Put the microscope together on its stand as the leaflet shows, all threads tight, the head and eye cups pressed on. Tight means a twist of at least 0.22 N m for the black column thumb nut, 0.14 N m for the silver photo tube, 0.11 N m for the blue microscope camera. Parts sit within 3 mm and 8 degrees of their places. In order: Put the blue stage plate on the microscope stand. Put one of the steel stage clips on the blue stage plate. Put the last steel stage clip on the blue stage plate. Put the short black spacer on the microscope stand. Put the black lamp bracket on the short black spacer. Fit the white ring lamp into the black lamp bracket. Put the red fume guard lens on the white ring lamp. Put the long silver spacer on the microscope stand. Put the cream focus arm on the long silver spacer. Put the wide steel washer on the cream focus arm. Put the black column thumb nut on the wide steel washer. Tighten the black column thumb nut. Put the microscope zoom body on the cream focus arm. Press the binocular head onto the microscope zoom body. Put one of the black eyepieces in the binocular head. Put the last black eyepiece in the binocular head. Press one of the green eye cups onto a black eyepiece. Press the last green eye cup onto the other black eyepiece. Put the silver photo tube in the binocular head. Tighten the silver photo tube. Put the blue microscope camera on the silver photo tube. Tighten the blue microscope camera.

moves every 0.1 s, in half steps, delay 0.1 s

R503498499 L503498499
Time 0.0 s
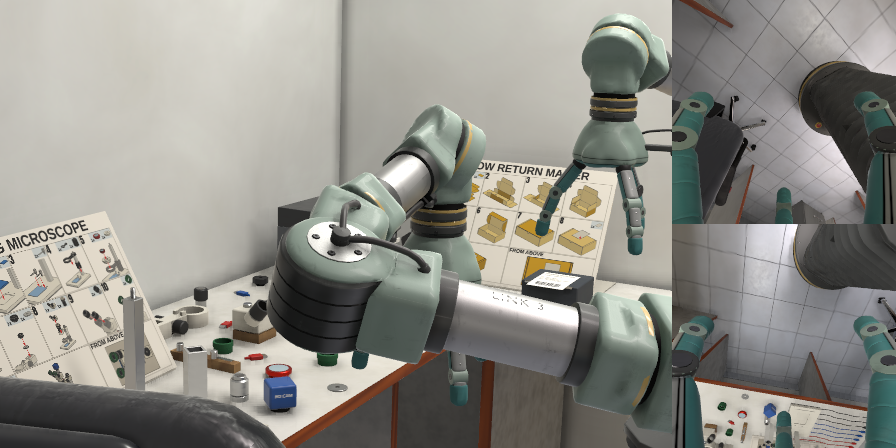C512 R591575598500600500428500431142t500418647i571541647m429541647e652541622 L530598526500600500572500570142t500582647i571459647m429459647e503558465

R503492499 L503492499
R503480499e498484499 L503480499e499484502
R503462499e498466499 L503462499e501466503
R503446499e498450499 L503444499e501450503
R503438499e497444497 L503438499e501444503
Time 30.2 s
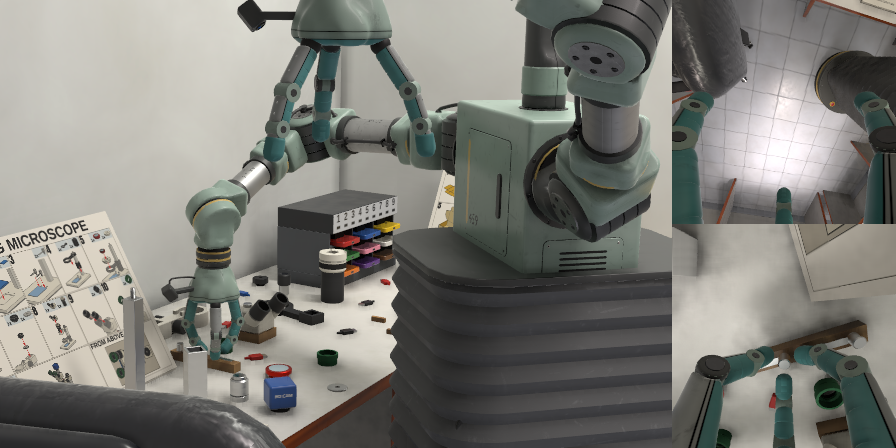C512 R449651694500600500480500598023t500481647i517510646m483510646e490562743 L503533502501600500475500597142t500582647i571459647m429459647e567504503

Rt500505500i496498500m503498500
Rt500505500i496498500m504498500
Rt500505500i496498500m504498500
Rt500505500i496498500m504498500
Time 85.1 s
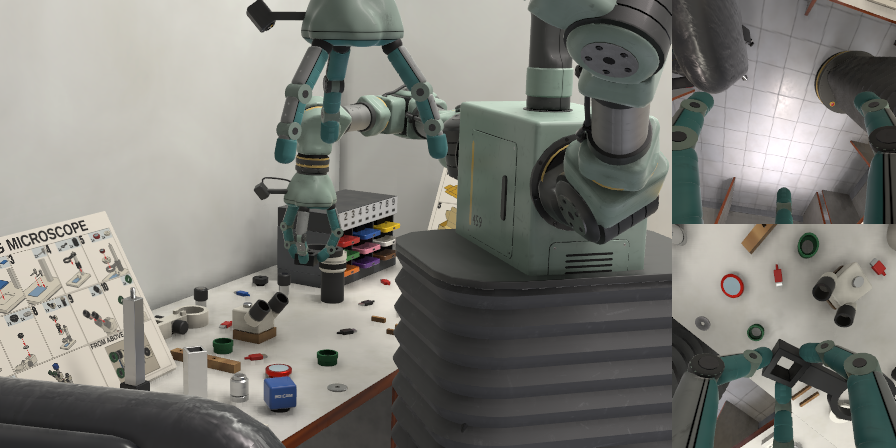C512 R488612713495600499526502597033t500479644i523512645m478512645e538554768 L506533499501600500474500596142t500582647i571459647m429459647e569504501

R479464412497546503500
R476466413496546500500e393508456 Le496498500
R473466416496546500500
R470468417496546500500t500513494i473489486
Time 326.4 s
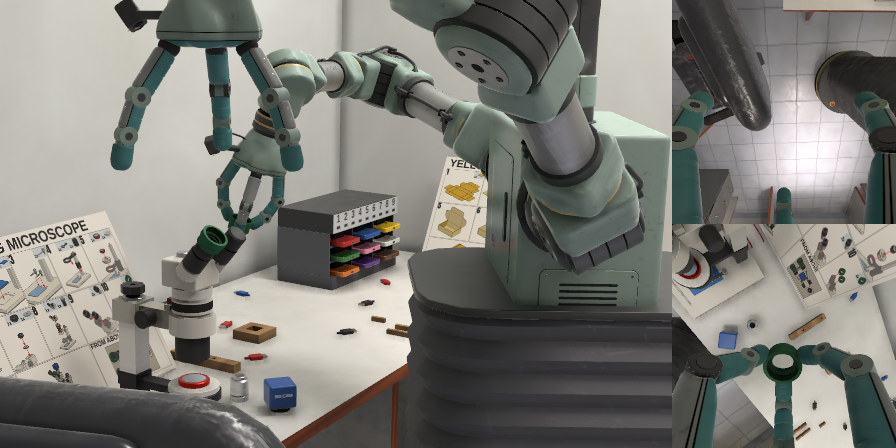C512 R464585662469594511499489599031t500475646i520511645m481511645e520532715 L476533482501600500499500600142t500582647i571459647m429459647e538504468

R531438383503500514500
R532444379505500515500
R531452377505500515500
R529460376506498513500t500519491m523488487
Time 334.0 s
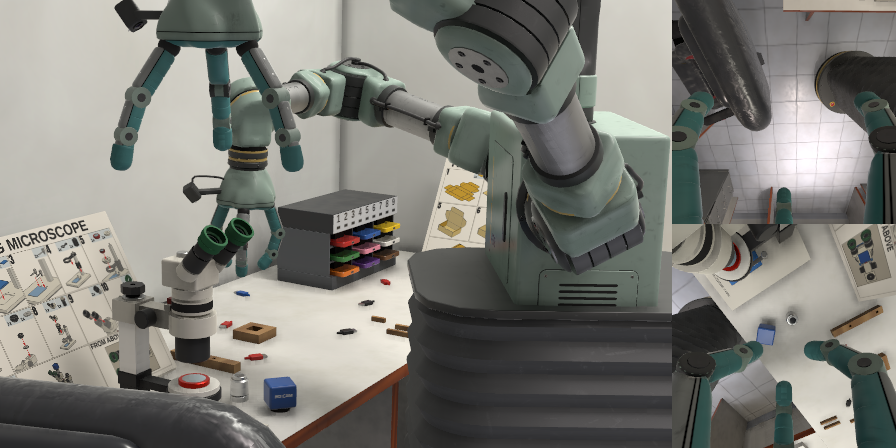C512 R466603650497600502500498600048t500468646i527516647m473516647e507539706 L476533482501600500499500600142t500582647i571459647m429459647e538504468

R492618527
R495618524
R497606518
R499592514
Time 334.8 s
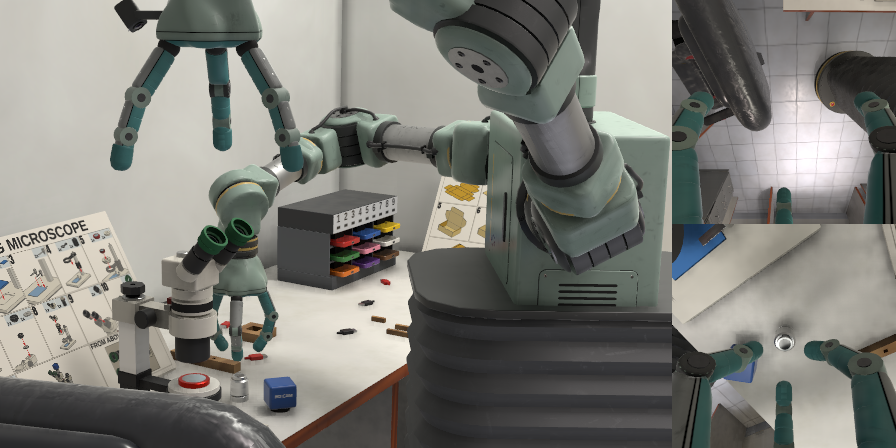C512 R464637656500600500500500600048t500468646i527516647m473516647e507559708 L476533482501600500499500600142t500582647i571459647m429459647e538504468

hold
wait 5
R500498500
hold
hold
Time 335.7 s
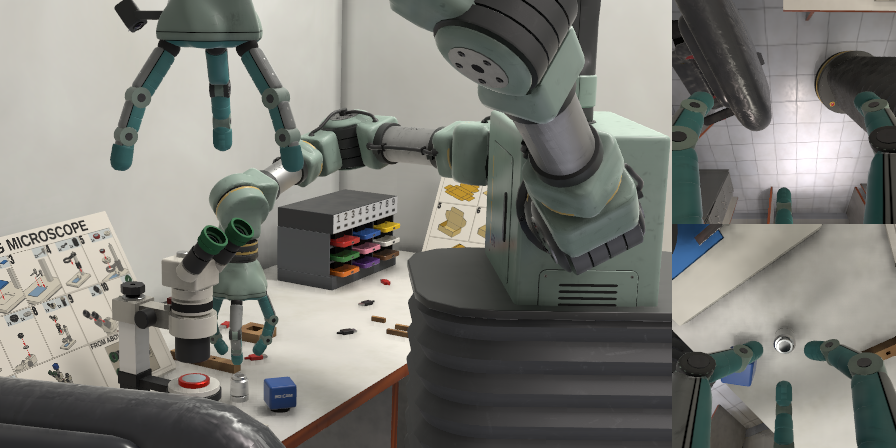C512 R464638656500600500500500600048t500468646i527516647m473516647e507560708 L476533482501600500499500600142t500582647i571459647m429459647e538504468

hold
R502522501500498500500
R502544501
R504558501
R502554501t500503500i498499500m502499500
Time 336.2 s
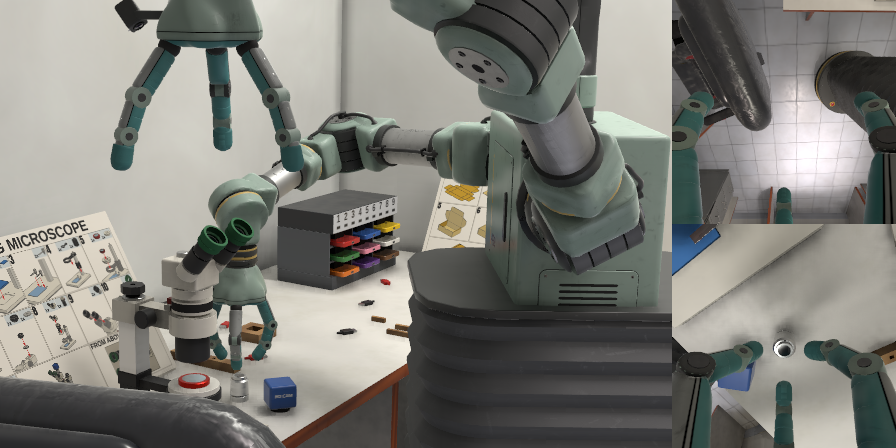C512 R463642656500600500499500600048t500468646i527516647m473516647e507562708 L476533482501600500499500600142t500582647i571459647m429459647e538504468

R502542501i496498499m505497499
R502530501i497498500m503498500
R502516501t500504500i496498500m504498500
Rt500502499i497498499m503498499
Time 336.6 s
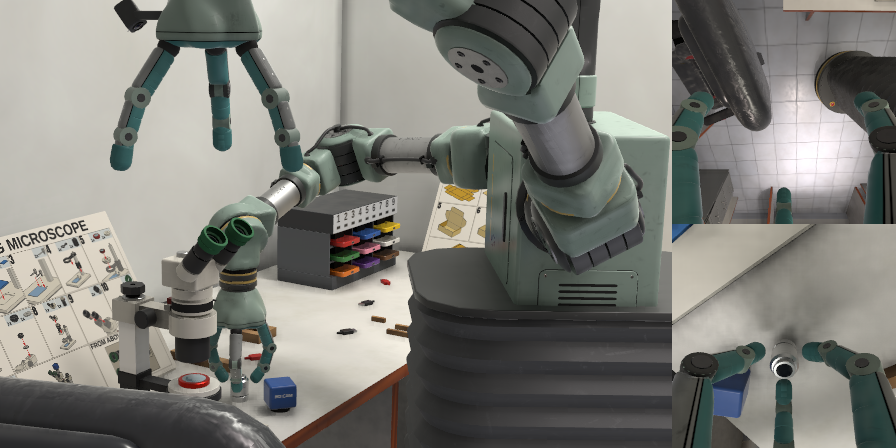C512 R463650656500600500499500600041t500471646i525514646m476514646e506567707 L475533482501600500499500600142t500582647i571459647m429459647e538504468

R502500501t500506498i493496497m508496497
R503498503t500504500i496498500m504498500
Rt500502501i498499501
R504496501t500501502i499500502m501499502
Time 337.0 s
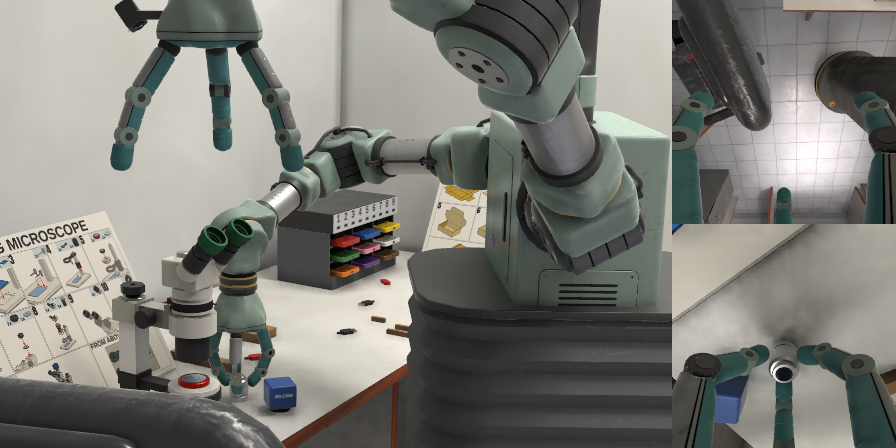C512 R463651656500600500499500600030t500476645i519511645m481511645e506567706 L476533482501600500499500600142t500582647i571459647m429459647e538504468

Rt500503501i497498501m503498501
Rt500505500i496498500m504497500
Rt500506500i500499500m505497500
Rt500503499i496497498m505497498
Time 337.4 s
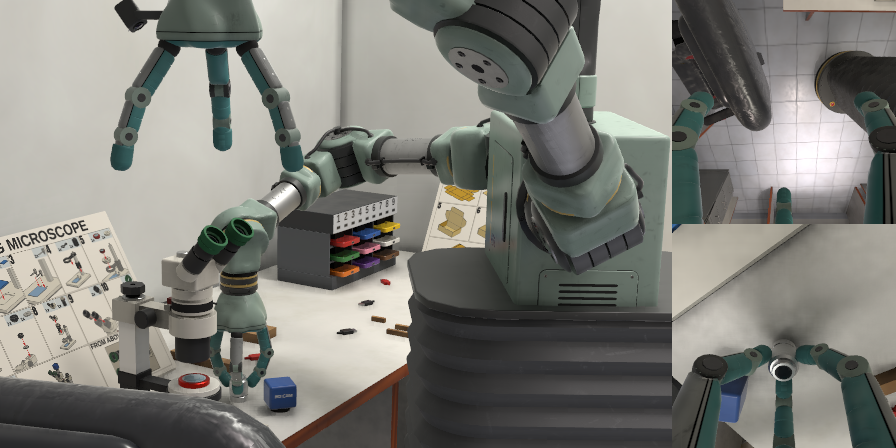C512 R464651656500600500499500600027t500478647i519511647m482510648e506567707 L476533482501600500499500600142t500582647i571459647m429459647e538504468

R502494501t500507497i491494496m509495495
R502488501t500507496i489494495m510494494
R502478501m509495495
R502472501
R502476501i491495496
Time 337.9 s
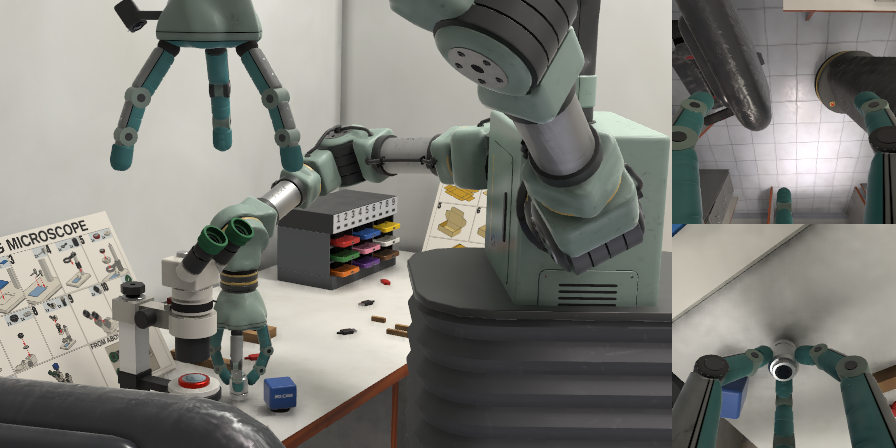C512 R464650656500600500499500600025t500479647i518511647m484510647e506566707 L476533482501600500499500600142t500582647i571459647m429459647e538504468

R502486501i490494495
Rt500508497i489493495m511494495
Rt500509496i488493494m512493494
Rt500510496i487493494
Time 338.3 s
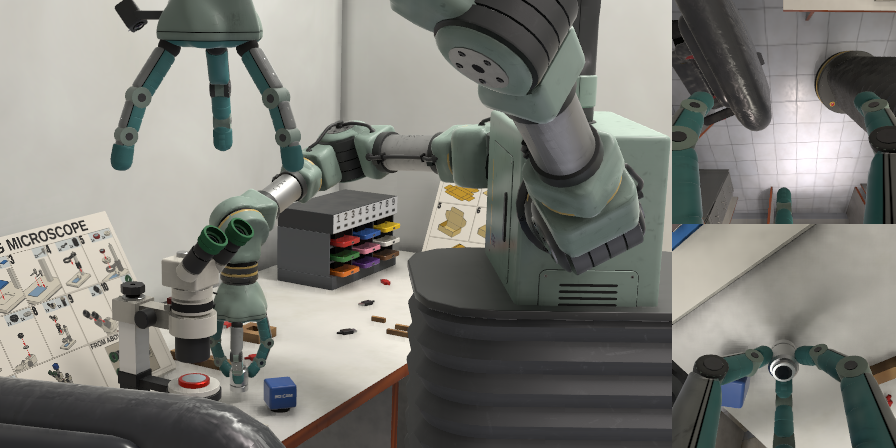C512 R464647656500600500499500600025t500479647i518511647m483510647e507565707 L476533482501600500499500600142t500582647i571459647m429459647e538504468

R502494501
R502474501499492502500i488492494
R502450501497484501500m513493494
R501420498497472503500
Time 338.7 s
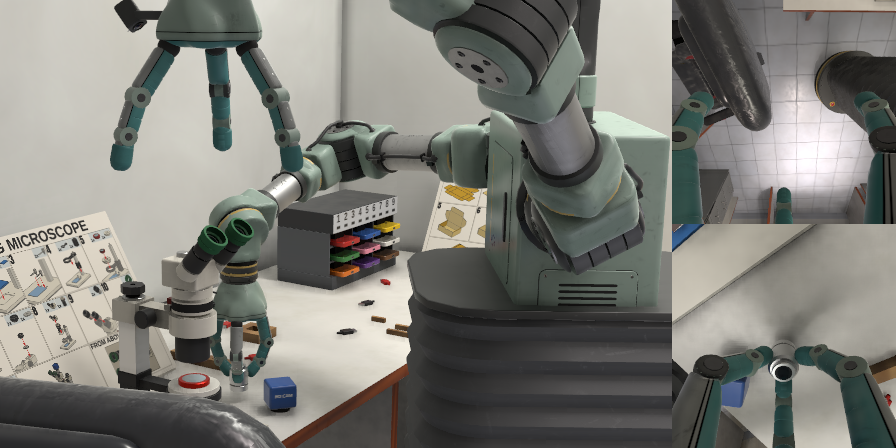C512 R464646656500600500498500600025t500479646i517511646m483509647e507564708 L476533482501600500499500600142t500582647i571459647m429459647e538504468

R500404496494466504500
R497392492493460506500
R497390490494458504500
R497388486496456505500
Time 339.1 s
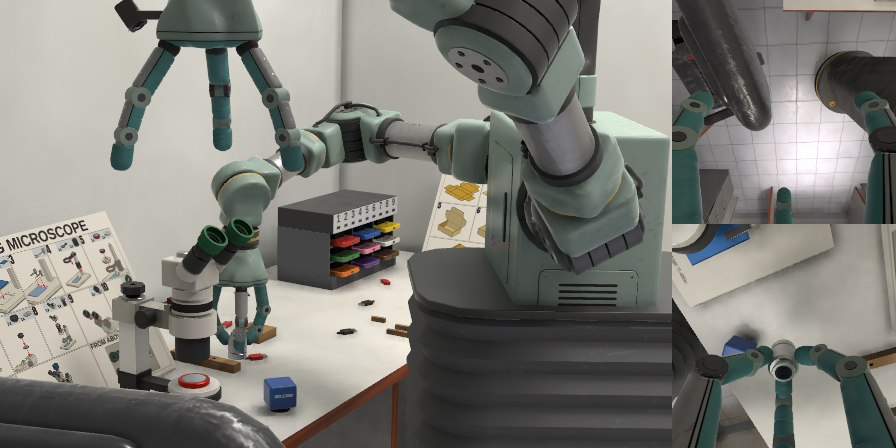C512 R463631656498600497479503598024t500479646i518510646m483509647e509556710 L476533482501600500499500600142t500582647i571459647m429459647e538504468

R496390483495458507500
R494392478495458507500
R491394473495458507500
R487398467497456507500
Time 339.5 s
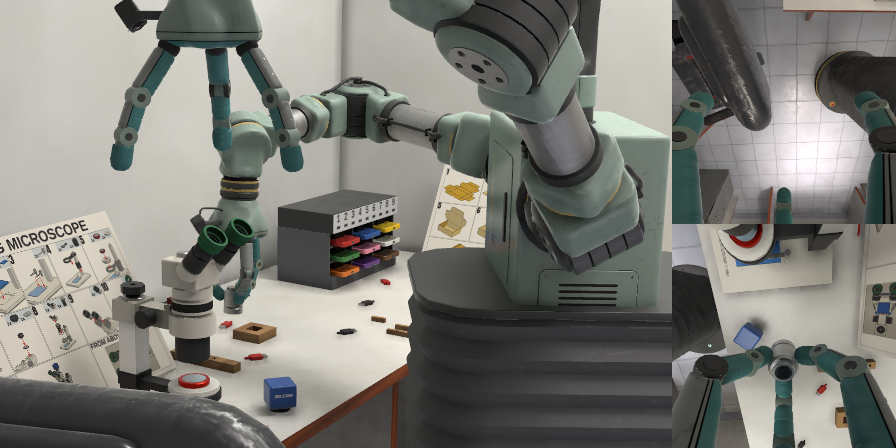C512 R462612653495600493453504588024t500479646i518510646m483509647e510546710 L476533482501600500499500600142t500582647i571459647m429459647e538504468

R485400462496458509500
R483402455496458509500
R481402450496458509500
R480406443496458509500
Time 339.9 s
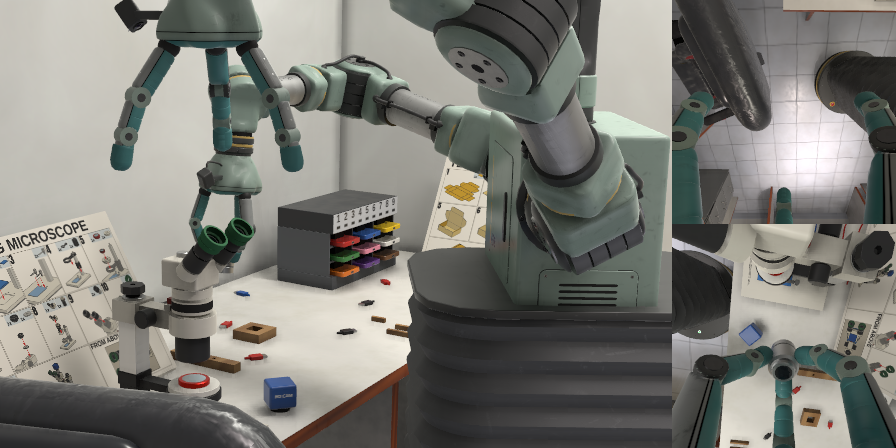C512 R459594646492599489431503573024t500479646i518510646m483509647e509537707 L476533482501600500499500600142t500582647i571459647m429459647e538504468

R477412437496458509500
R476422430496458509500
R473434427498458510500
R474452425497462512500
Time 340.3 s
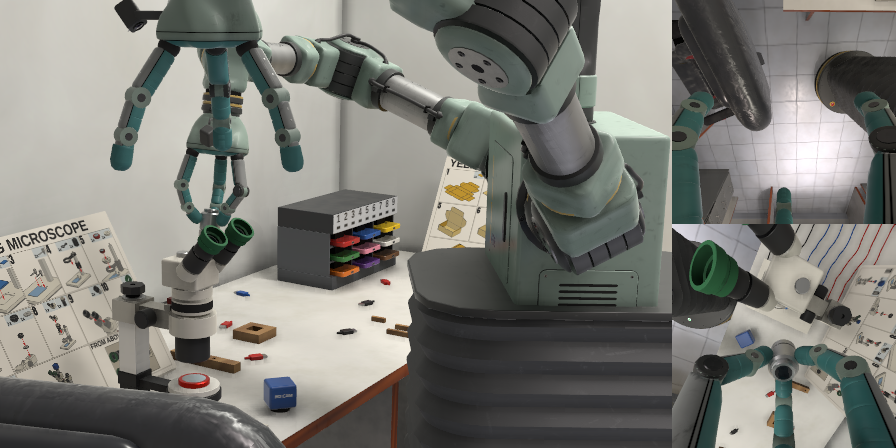C512 R455578635491598484415500552024t500479646i518510646m483509647e504528698 L476533482501600500499500600142t500582647i571459647m429459647e538504468

R476472430498466510500
R481496445499472508500
R487510463500478506500m513494494
R494512483
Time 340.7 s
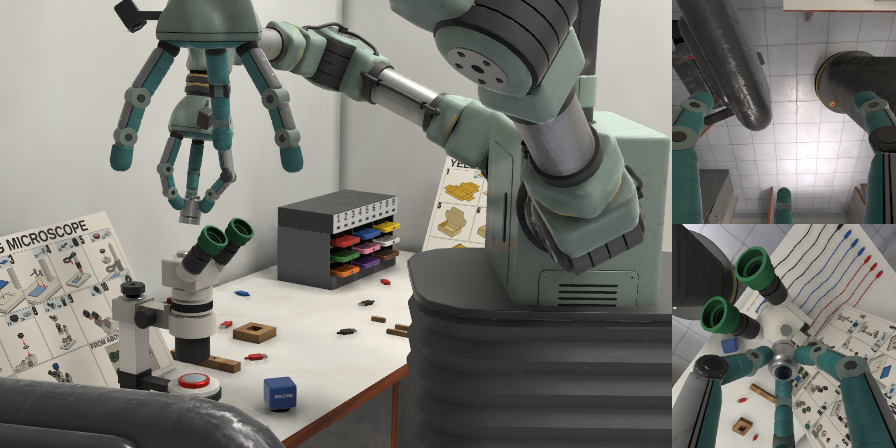C512 R450572622489598481405495532024t500479646i518510646m483509647e499524689 L476533482501600500499500600142t500582647i571459647m429459647e538504468

hold
hold
R504498501497500501500
hold
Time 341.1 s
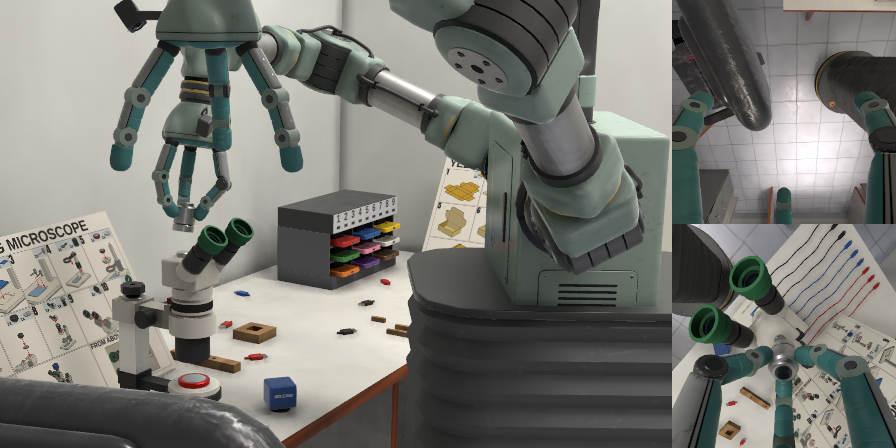C512 R449574619488597481404494527024t500479646i518510646m484509647e497525687 L476533482501600500499500600142t500582647i571459647m429459647e538504468

hold
R504510501500498500500
R506524502
R507530503
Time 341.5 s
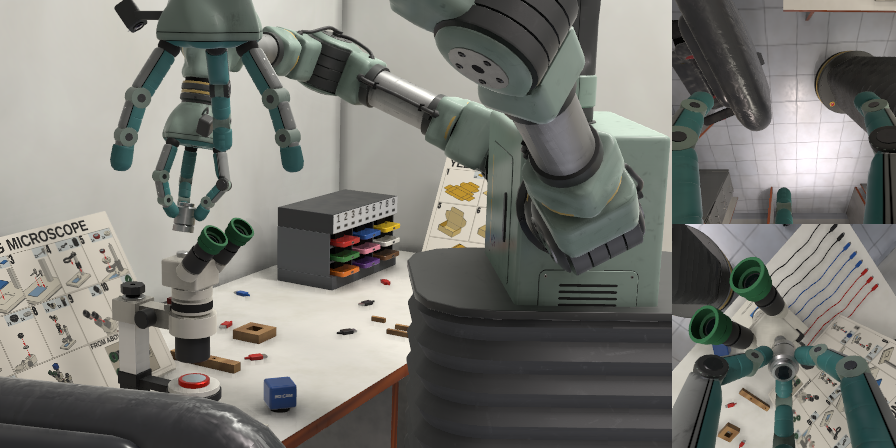C512 R449574619488597480404494527024t500479646i518510646m484509647e497526688 L476533482501600500499500600142t500582647i571459647m429459647e538504468

R505528504
R503520503
R501516503
R501512503
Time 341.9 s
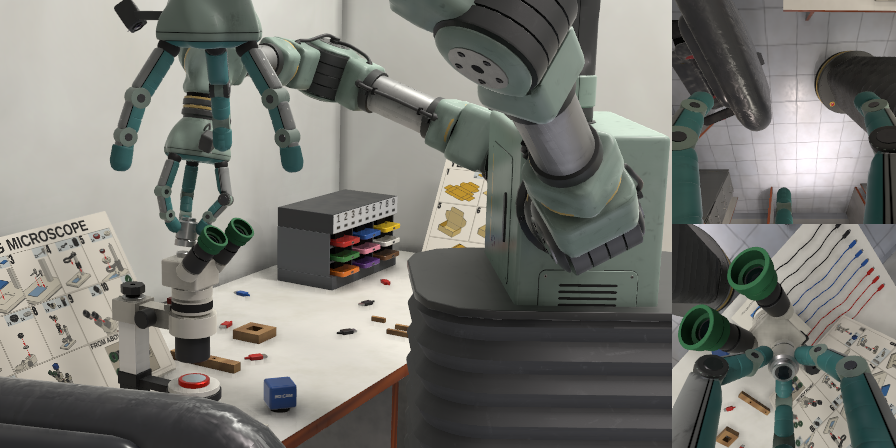C512 R449580619488597480404494526024t500479646i518510646m484509647e497529689 L476533482501600500499500600142t500582647i571459647m429459647e538504468

R500508500
R501504498
R498500495
R497500492503500499500
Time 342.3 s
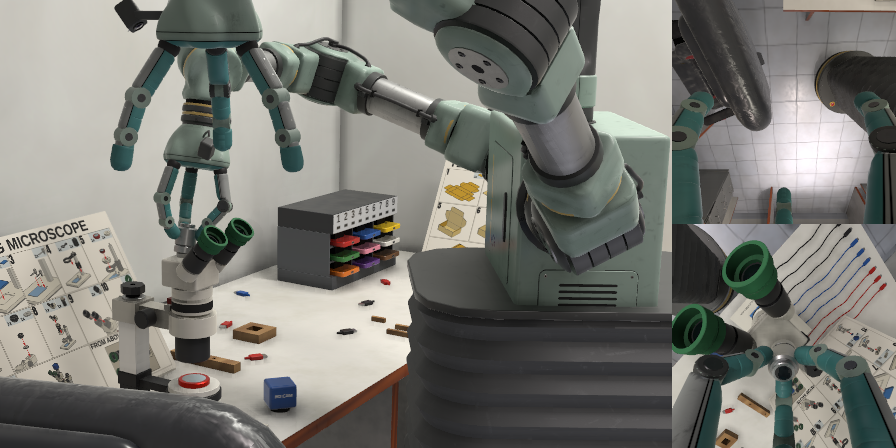C512 R449582619488597480404494526024t500479646i518510646m484509646e496530689 L476533482501600500499500600142t500582647i571459647m429459647e538504468

R495502491506498496500
R497500492514500491500
R495500490522500487500i485493493m511495495
R495500490527500487500
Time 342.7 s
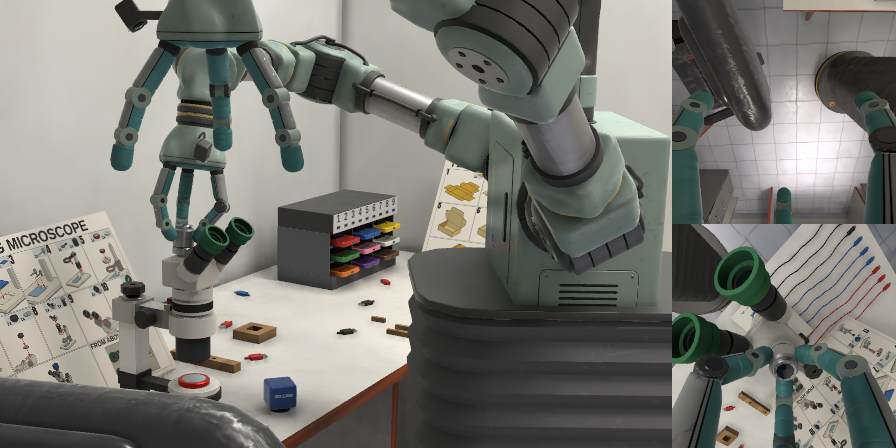C512 R448582618491598483403495525024t500479646i519510647m485509646e495529685 L476533482501600500499500600142t500582647i571459647m429459647e538504468

R497500492525500486500
R499500497516500491500
R502500501
Ri488492494m513495494
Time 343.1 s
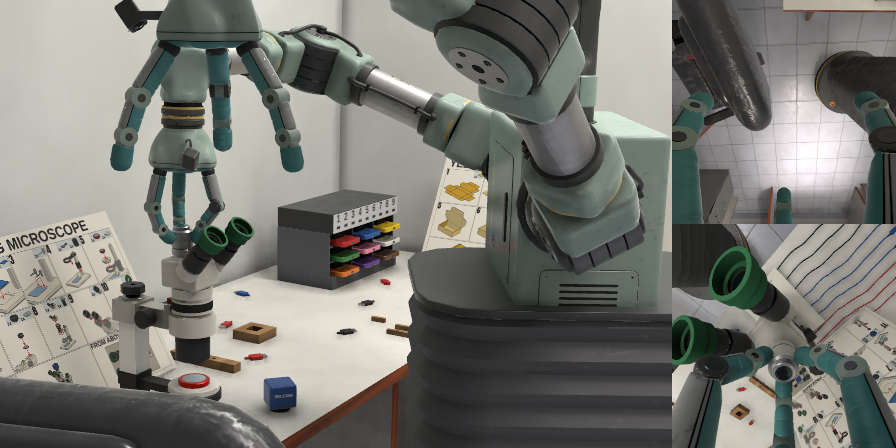C512 R448582617499600498403499525024t500479646i517511646m484509647e491524674 L476533482501600500499500600142t500582647i571459647m429459647e538504468

R503500503
hold
hold
hold
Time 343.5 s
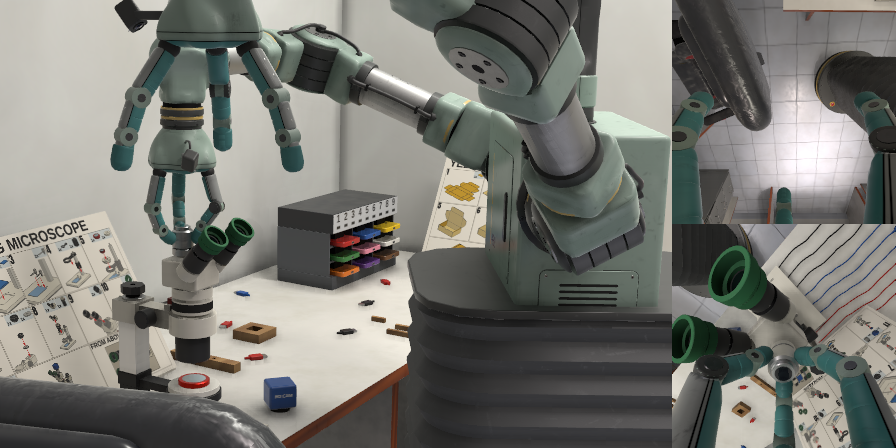C512 R448582617499600499403499525024t500479646i517510646m484510647e491524674 L476533482501600500499500600142t500582647i571459647m429459647e538504468

hold
hold
hold
R504500501500514500500
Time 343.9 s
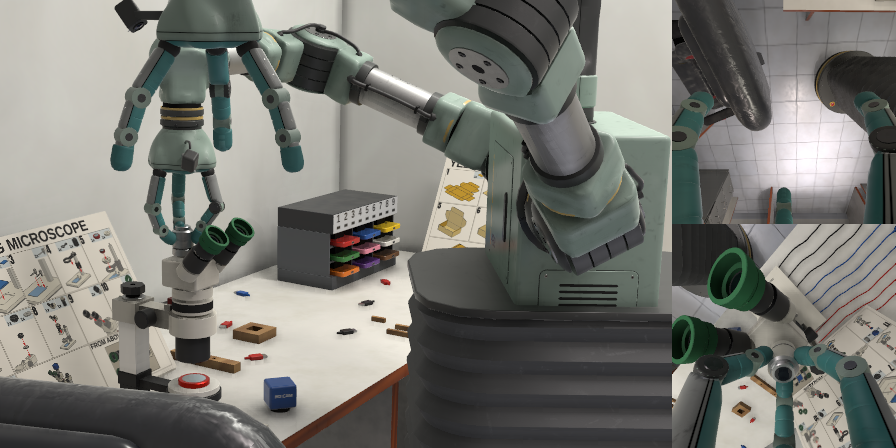C512 R448582617499600499403499525024t500479646i517510646m484510647e491524674 L476533482501600500499500600142t500582647i571459647m429459647e538504468

R504500501503528499500
R504500500503540499500i488493494m512493494
R504500500503548499500
R504500500500574500500
